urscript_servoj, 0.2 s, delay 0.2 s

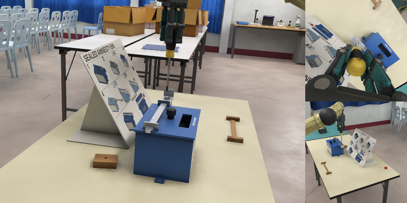R joints 119 28 75 97 -65 -86 -143, 726 -15 324, 1 1 -100, -47 88 0, 31. Torso joints 560. Camera 601 936 425, 16 -94 -30, -98 -19 7
servoj([2.0707, 0.4951, 1.3139, 1.6977, -1.1421, -1.5049, -2.4970])
rq_move(184)
set_torso([0.560])

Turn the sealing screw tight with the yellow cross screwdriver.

servoj([2.0695, 0.4850, 1.3083, 1.7059, -1.1500, -1.4917, -2.4825])
rq_move(205)
